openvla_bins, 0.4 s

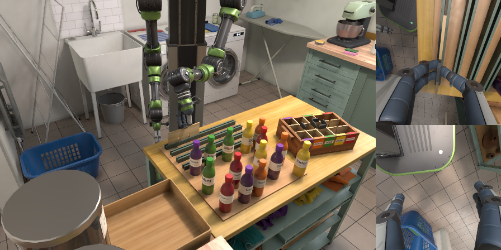R -205 93 1929, 0 88 48, 15 48 -87, 126, tips 0 -75 146, 12 74 147, -12 74 147. L -17 1 1356, -6 79 61, 54 54 -65, 0, tips 0 9 144, 12 -7 146, -12 -7 146. Base. Camera 1731, 1 -83 -56

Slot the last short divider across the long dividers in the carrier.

128 128 128 128 128 128 255 128 128 128 128 128 128 128 128 128 128 100 109 128 128 128 0 128 128 128 128 128 128 128 128 128 128 128 128
